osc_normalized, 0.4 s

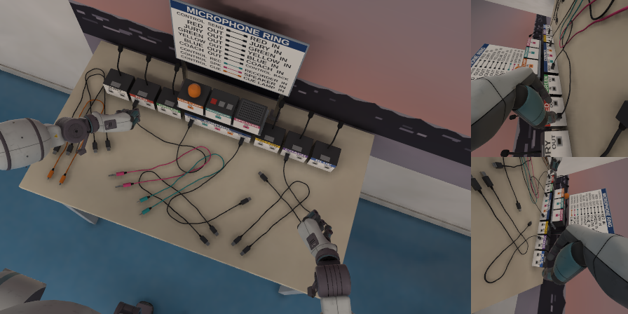R 561 -443 215, 62 -35 -70, 50 87 1, 11, tips 21 36 153, 23 81 155, 8 54 93. L 743 325 79, 74 8 -67, -25 95 -16, 12, tips 21 -35 153, 23 -81 155, 9 -55 92. Base. Camera 218 -181 1477, 34 5 -94, 34 -94 7

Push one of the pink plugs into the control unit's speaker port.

[0.000, 0.000, 0.000, 0.000, 0.000, 0.000, 0.81, 0.000, 0.000, 0.000, 0.000, 0.000, 0.000, 0.000, 0.000, 0.000, -0.052, 0.000, 0.006, -0.004, -0.009, 0.110, 0.80, 0.000, 0.000, 0.000, 0.000, 0.000, 0.000, 0.000, 0.000, 0.000, 0.000, 0.000, 0.000]
